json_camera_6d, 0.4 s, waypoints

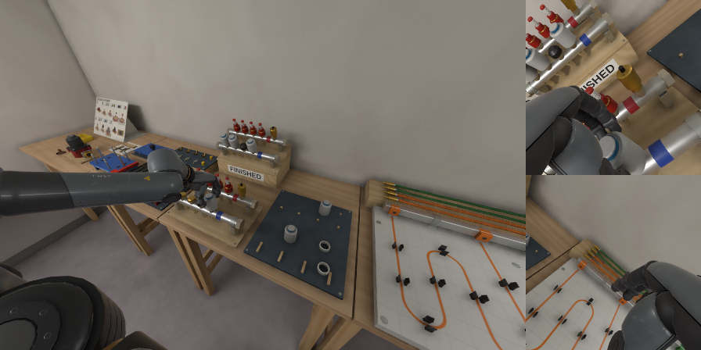R 470 80 182, 0 82 58, 38 -53 76, 96, tips 17 -13 122, 29 106 123, 6 107 125, -18 107 121. L -191 84 633, 0 81 58, -44 52 -73, 41, tips 14 -17 123, 26 -74 125, 6 -75 124, -14 -43 56. Base. Head 22 36. Camera 574, 0 -81 -58
{"right": {"position": [0.470, 0.080, 0.182], "rotation": [-0.927, -0.217, 0.306, 0.375, -0.534, 0.758], "gripper": 0.096, "thumb": [0.017, -0.013, 0.122], "index": [0.029, 0.106, 0.123], "middle": [0.006, 0.107, 0.125], "ring": [-0.018, 0.107, 0.121]}, "left": {"position": [-0.191, 0.084, 0.633], "rotation": [0.898, 0.256, -0.357, -0.439, 0.521, -0.732], "gripper": 0.041, "thumb": [0.014, -0.017, 0.123], "index": [0.026, -0.074, 0.125], "middle": [0.006, -0.075, 0.124], "ring": [-0.014, -0.043, 0.056]}, "base": [0.000, 0.000, 0.000], "head": [0.384, 0.621]}

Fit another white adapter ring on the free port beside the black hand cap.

{"right": {"position": [0.470, 0.080, 0.181], "rotation": [-0.927, -0.217, 0.306, 0.375, -0.534, 0.758], "gripper": 0.096, "thumb": [0.017, -0.013, 0.122], "index": [0.029, 0.106, 0.124], "middle": [0.006, 0.107, 0.125], "ring": [-0.018, 0.107, 0.121]}, "left": {"position": [-0.190, 0.085, 0.632], "rotation": [0.898, 0.257, -0.357, -0.440, 0.520, -0.732], "gripper": 0.047, "thumb": [0.017, -0.016, 0.123], "index": [0.027, -0.078, 0.125], "middle": [0.006, -0.078, 0.124], "ring": [-0.013, -0.040, 0.067]}, "base": [0.000, 0.000, 0.000], "head": [0.384, 0.621]}
